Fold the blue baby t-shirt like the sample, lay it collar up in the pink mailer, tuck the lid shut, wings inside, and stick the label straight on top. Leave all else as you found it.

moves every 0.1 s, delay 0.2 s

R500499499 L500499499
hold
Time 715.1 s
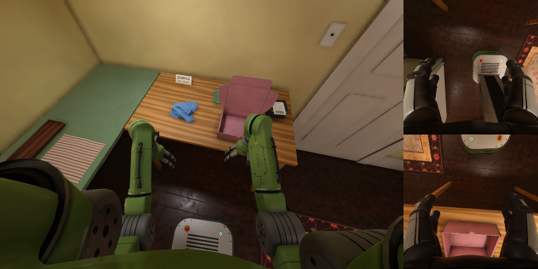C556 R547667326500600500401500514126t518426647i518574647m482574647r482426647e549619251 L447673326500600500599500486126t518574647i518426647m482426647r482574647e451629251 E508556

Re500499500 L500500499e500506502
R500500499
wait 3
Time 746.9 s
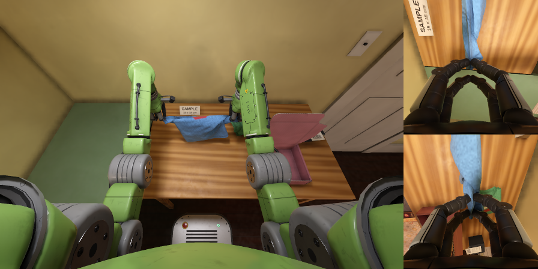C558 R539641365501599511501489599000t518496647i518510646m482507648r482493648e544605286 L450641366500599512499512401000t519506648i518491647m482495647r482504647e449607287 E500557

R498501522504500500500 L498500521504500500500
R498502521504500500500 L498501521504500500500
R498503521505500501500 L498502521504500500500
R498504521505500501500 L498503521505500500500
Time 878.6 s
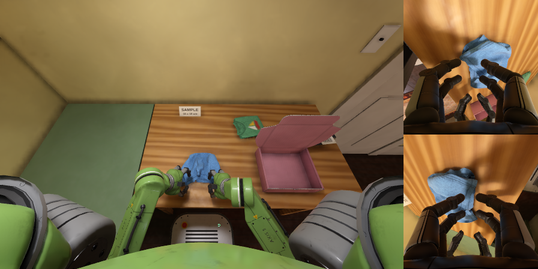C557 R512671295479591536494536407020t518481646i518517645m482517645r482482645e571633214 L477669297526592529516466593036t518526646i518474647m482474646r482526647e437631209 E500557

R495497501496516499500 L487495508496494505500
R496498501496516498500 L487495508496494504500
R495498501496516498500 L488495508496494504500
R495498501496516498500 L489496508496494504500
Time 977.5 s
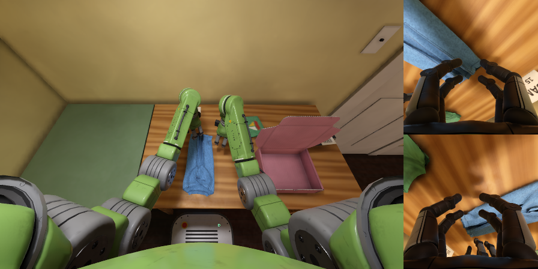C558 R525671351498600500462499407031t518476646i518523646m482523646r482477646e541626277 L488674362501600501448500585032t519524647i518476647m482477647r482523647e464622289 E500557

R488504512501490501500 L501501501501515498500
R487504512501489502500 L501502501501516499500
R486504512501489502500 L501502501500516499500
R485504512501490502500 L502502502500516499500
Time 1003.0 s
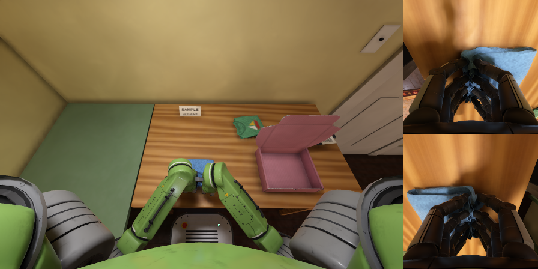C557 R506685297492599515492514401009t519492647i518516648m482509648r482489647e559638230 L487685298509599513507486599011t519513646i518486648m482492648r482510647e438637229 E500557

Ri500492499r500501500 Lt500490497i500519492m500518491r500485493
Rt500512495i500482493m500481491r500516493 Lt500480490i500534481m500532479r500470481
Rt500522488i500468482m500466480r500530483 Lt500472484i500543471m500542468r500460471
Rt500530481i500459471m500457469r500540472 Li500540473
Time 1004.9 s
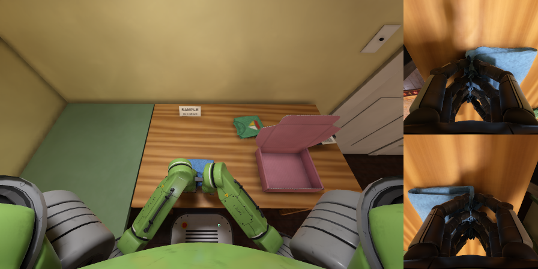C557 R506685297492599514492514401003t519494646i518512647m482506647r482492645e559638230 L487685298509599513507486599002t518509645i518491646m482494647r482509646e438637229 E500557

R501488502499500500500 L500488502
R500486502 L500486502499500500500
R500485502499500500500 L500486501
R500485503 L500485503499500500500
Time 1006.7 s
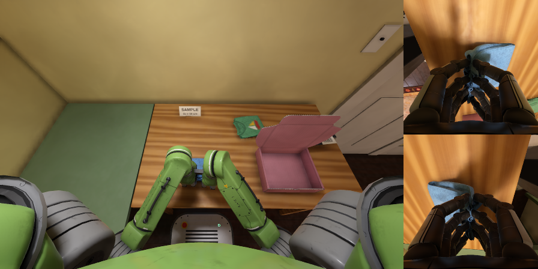C558 R506670300492599511492511401003t519494646i518512647m482506647r482492645e554634235 L487670301509599511507489599002t518509645i518491646m482494647r482509646e443634234 E500557

R500481511 L501480510
R500481512500499500500 L501481511
R500481513e495495507 L500482512501499500500e506487510
R500482513500499500500 L500482513
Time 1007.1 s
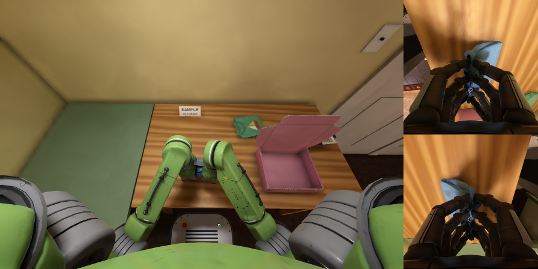C558 R506662304492599511493511401003t519494646i518512647m482506647r482492645e550630239 L487662306509599510506490599002t518509645i518491646m482494647r482509646e446630239 E500557

R500482513 L500482513500499500500
R501482514500499499500 L500483513501499500500
R501482514501498500500 L501482513502498500500
R500482513502498500500 L500482512502498500500
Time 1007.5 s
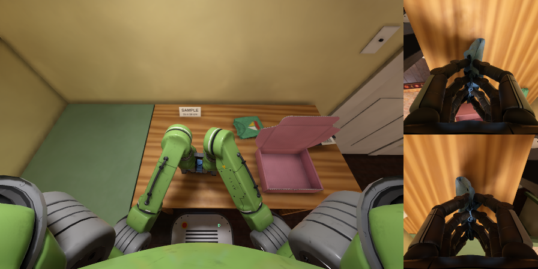C558 R506655310492599511495511401003t519494646i518512647m482506647r482492645e547626245 L488655312509599510505489599002t518509645i518491646m482494647r482509646e449625244 E500557

R500483513503498500500 L500483511502498500500
R500486510 L500486509502498500500
R500490507501499500500 L500490507
R501495503 L500494503
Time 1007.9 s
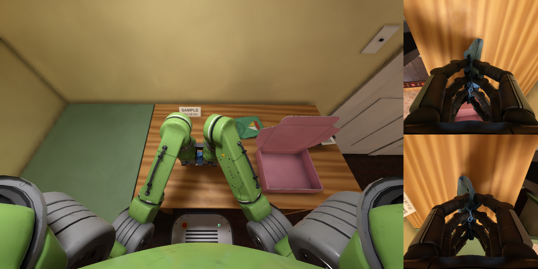C558 R506648317491599513498513401003t519494646i518512647m482506647r482493645e544622249 L488648317509599513502487599002t518509645i518491646m482494647r482509646e451622249 E500557

hold
R500500499
hold
hold
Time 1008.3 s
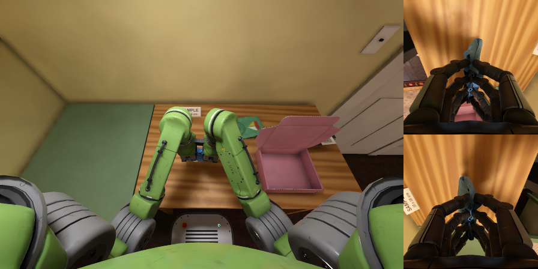C558 R507646318491599514498514401002t519494646i518512647m482506647r482493645e544621250 L488646319509599514501486599002t518509645i518491646m482494647r482509646e452621249 E500557

hold
hold
R500499498
hold
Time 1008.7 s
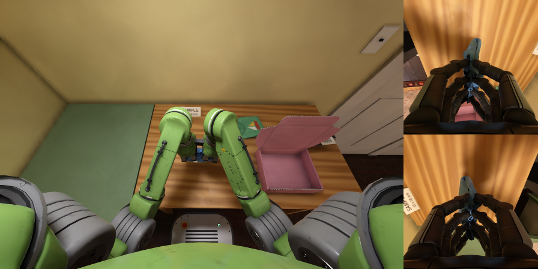C558 R506646318491599514498514401002t519494646i518512647m482506647r482493645e544621250 L488646319509599514501486599002t518509645i518491646m482494647r482509646e452621249 E500557

hold
hold
hold
hold
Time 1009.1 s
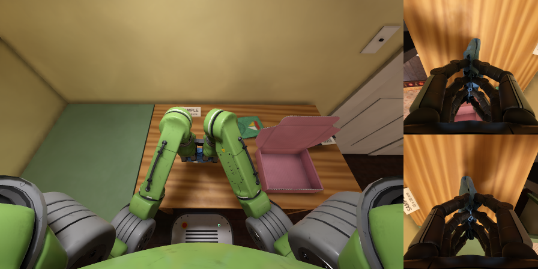C558 R506646318491599514498514401002t519494646i518512647m482506647r482493645e544621250 L488646319509599514501486599002t518509645i518491646m482494647r482509646e452621249 E500557

hold
hold
hold
R500497499 L500497499
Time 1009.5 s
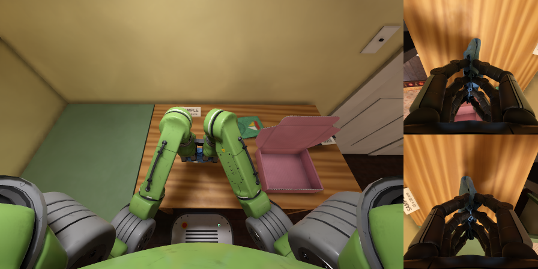C558 R506646318491599514498514401002t519494646i518512647m482506647r482493645e544621250 L488646319509599514501486599002t518509645i518491646m482494647r482509646e452621249 E500557

R500490499e502483496 L500490499e499485497
R500482499e502475496 L500482499e499477497
R500475499e501473498 L500475498e499474498
R500472499e500473499 L500472498e500473499
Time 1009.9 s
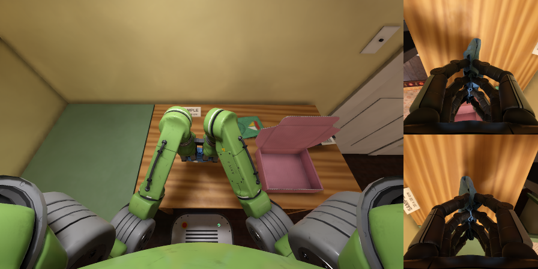C558 R506646318491599514498514401003t519494646i518512647m482506647r482493645e544619249 L488646318509599514501486599002t518509645i518491646m482494647r482509646e452619249 E500557

R500470499e500472500 L500470499e500472500
R500473499e500475500 L500473499e500474501
R500476499e500477500 L500476499e500477500
R500481499e500480499 L500481499e500480499
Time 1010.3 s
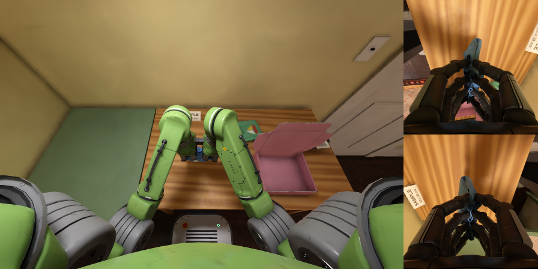C558 R506644318491599514498514401003t519494646i518512647m482506647r482493645e544616249 L488644319509599514501486599002t518509645i518491646m482494647r482509646e452616249 E500557

R500488499e501485498 L500487499e499486499
Re501493498 L500495499
hold
hold
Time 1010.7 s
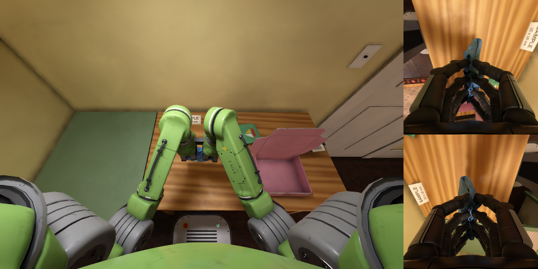C558 R506645318491599514498514401003t519494646i518512647m482506647r482493645e545618249 L488645318509599514501486599002t518509645i518491646m482494647r482509646e451618249 E500557

hold
hold
hold
B499497500
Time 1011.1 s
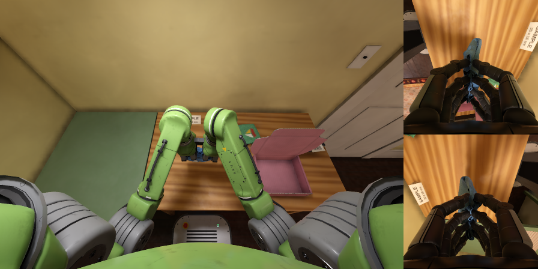C558 R506645318491599514498514401003t519494646i518512647m482506647r482493645e545618249 L488645318509599514501486599002t518509645i518491646m482494647r482509646e451618249 E500557

B497491500
B494483500
B491475500
B488467500
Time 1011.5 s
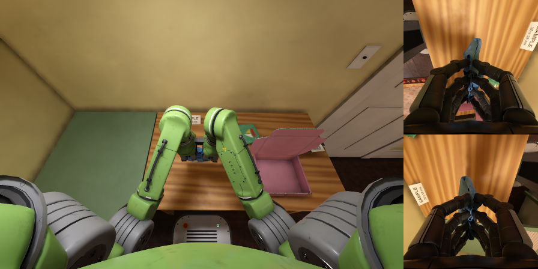C558 R507645318492599514498514401003t519494646i518512647m482506647r482493645e547617248 L489645318509599514501486599002t518509645i518491646m482494647r482509646e453618248 E500557

B485460500
B483454500
B481448500
B480444500
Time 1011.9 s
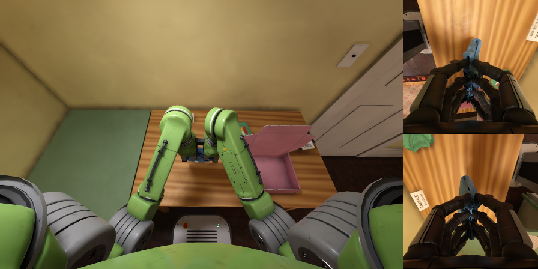C558 R507645318491599514498514401003t519494646i518512647m482506647r482493645e545618248 L488645318509599514501486599002t518509645i518491646m482494647r482509646e452618248 E500557

R501499499 B479441500
B478438500
B477436500
B476436500
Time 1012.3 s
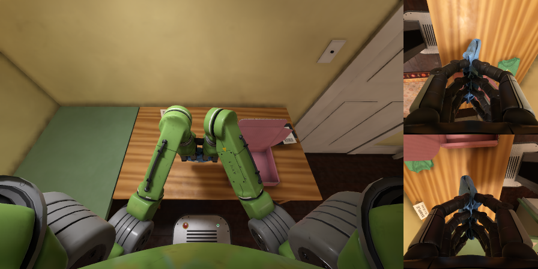C558 R507645318491599514498514401003t519494646i518512647m482506647r482493645e545617249 L488645318509599514501486599002t518509645i518491646m482494647r482509646e452618248 E500557

B477437500
B478439500
B479442500
B480446500
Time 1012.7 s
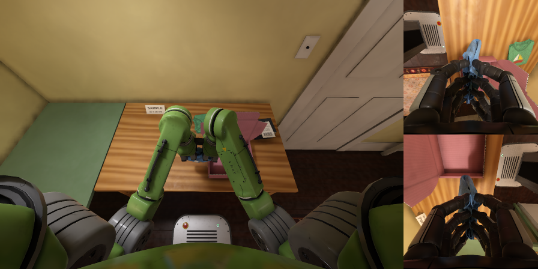C557 R506645318491599514498514401003t519494646i518512647m482506647r482493645e544617249 L487644319509599514501486599002t518509645i518491646m482494647r482509646e451618249 E500557

B482451500
B484456500
B487463500
B489471500
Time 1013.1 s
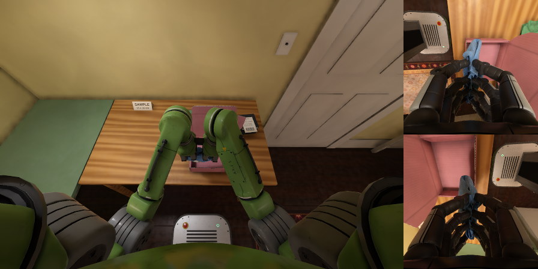C558 R506645318491599514498514401003t519494646i518512647m482506647r482493645e546617248 L487644319508599514501486599002t518509645i518491646m482494647r482509646e453618248 E500557

B492478500
B495486500
B498494500
hold
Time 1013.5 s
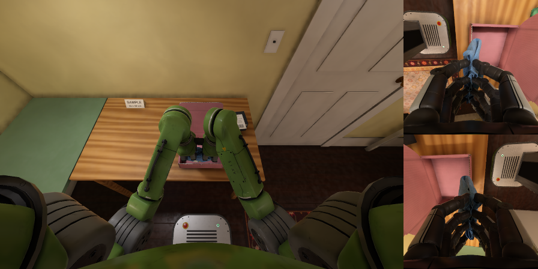C557 R506645318491599514498514401003t519494646i518512647m482506647r482493645e543617250 L487644319508599514501486599002t518509645i518491646m482494647r482509646e450618249 E500557

hold
hold
hold
hold
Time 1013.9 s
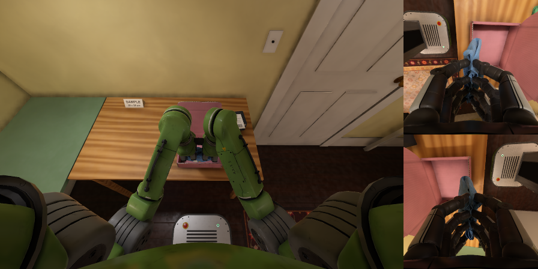C558 R507645318491599514498514401003t519494646i518512647m482506647r482493645e545617248 L488645318509599514501486599002t518509645i518491646m482494647r482509646e452618248 E500557

hold
hold
hold
R499500500 L499500500
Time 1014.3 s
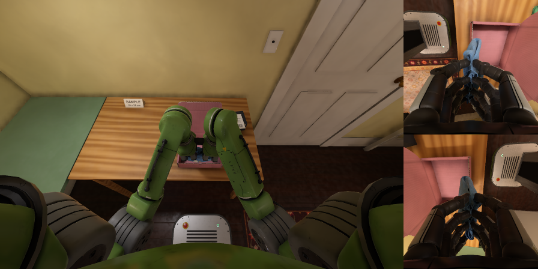C558 R506645318491599514498514401003t519494646i518512647m482506647r482493645e544617249 L488644319509599514501486599002t518509645i518491646m482494647r482509646e451618249 E500557

R500500506498500500500 L499501506498500500500
R501502513496500500500 L500502513496500500500
R501505521494500500500 L500505521494500500500
R502508526492500500500 L501508526492500500500
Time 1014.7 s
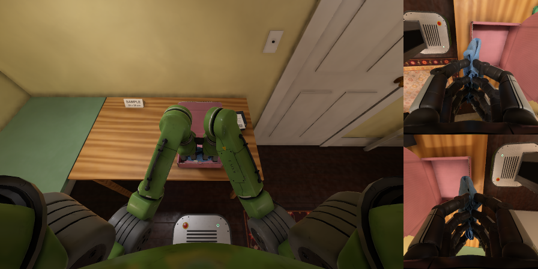C557 R507645321491599511498511401002t519494646i518512647m482506647r482493645e543616252 L488645322509599511501489599002t518509645i518491646m482494647r482509646e453617252 E500557

R501511526491500500500 L500511525491500500500
R500514523491500500500 L500515522491500500500t500476486
R500518519492500500500 L500519519492499500500
R501522516492500500500 L500522516493499499500
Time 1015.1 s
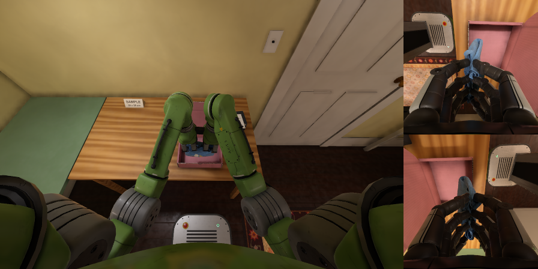C558 R507650331491600497498497400002t519494646i518513647m482506648r482493645e539613265 L488650331508600497502503600002t518509645i518491646m482494647r482509646e457613265 E500557

R500525513492500500500e495500522 L500524513493500499500e504501523
R500527511493500500500e496502520 L500526511493500500500r500461473e504498521
R501528509494500500500i500460473e497506517 L500529508493500500500e503500518
R501528507495500500500e499504509 L500529507494500500500e503507516
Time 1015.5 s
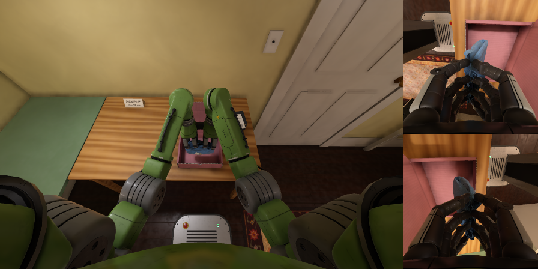C558 R507660337492599485499485401002t519494646i518513647m482506648r482493645e537613275 L488660337509599486501514599002t518508644i518491646m482494647r482509646e459613275 E500557

R500528506496500500500e499499506 L500528506495500500500e502510515
R500526506496500500500 L499526506497501500500
R500520507 L500520507499501499500
R500514506 L500514506500500500500
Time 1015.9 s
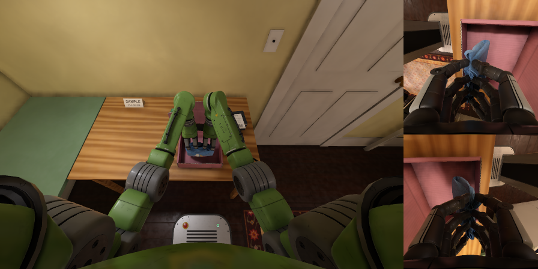C558 R507671340492597477499477403002t519495646i518513647m482506648r482493645e535612281 L488671340508597476501524597002t518508644i518491647m482494647r482509646e461614282 E500557

R500507503 L500507503
hold
hold
hold
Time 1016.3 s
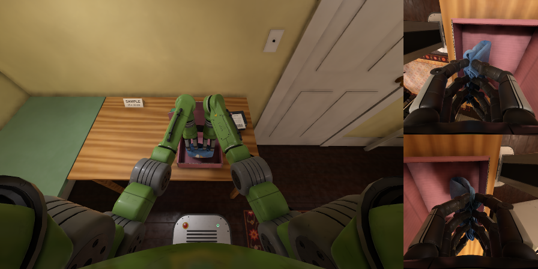C558 R507676342492597476499476403002t519495646i518513647m482506648r482493645e535614283 L488677343508597475501525597002t518508644i518491647m482494647r482509646e461616283 E500557

hold
hold
R500495499 L500495498
R500490497 L500490497
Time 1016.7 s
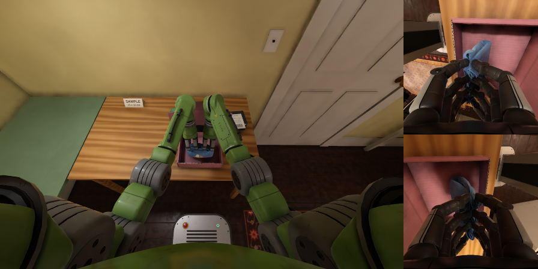C558 R507676343492597476499476403002t519495646i518513647m482506648r482493645e535614283 L488676343508597476501524597002t518508644i518491647m482494647r482509646e461616284 E500557

R500490493 L500489494
R500492489 L500492489
R501495484499500500500 L500495484
R500497481 L500497481
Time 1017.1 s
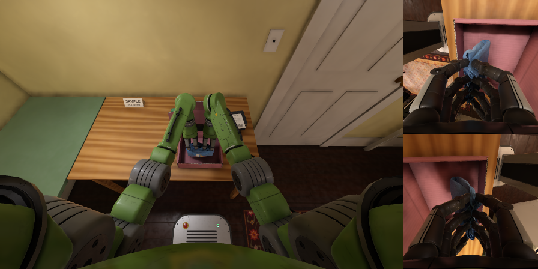C558 R507673341491597477499476403002t519495646i518513647m482506648r482493645e536613281 L488673341508597476501524597002t518508644i518491647m482494647r482509646e461615281 E500557

R500499479 L500498479
R500500479 L500500479
R500504482 L500504482
R500508486 L500508486
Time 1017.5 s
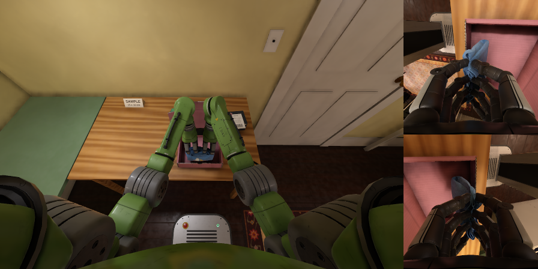C558 R507672332491597476499476403002t519495646i518513647m482506648r482493645e537614274 L488672332508597477501523597002t518508644i518491647m482494647r482509646e459615274 E500557

R500510492 L500510493
R500510498 L500510498
R500506500 L500505500
hold
